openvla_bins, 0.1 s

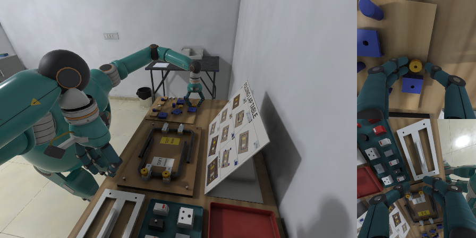R -178 118 423, 4 83 55, -90 -21 38, 26, tips 0 -22 145, 12 21 147, -12 20 147. L 99 -92 1104, 3 83 56, 98 7 -16, 35, tips 0 26 146, 12 -25 147, -12 -25 147. Base. Camera 563, -4 -83 -55

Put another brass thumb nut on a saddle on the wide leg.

128 128 128 128 128 128 52 128 128 128 128 128 128 128 128 128 128 128 128 128 128 128 67 128 126 128 128 130 128 128 130 128 128 128 128
